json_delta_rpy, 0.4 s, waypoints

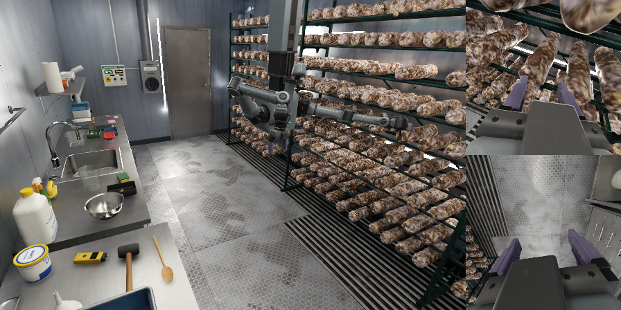R 435 -385 1269, 0 0 -100, 0 -100 0, 94. L 661 606 1292, -11 93 -34, 99 11 -2, 59. Base. Camera 1382 -1334 1823, -75 51 -41, 56 83 2

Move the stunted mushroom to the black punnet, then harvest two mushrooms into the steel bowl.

{"right": {"position": {"x": 0.0, "y": -0.1, "z": 0.0}}, "left": {"position": {"x": -27.3, "y": 56.6, "z": -1.5}, "rotation": {"roll": -2.8, "pitch": -1.6, "yaw": 8.2}}, "base": {"forward": 0.0, "left": -0.1, "turn_left": 0.0}}
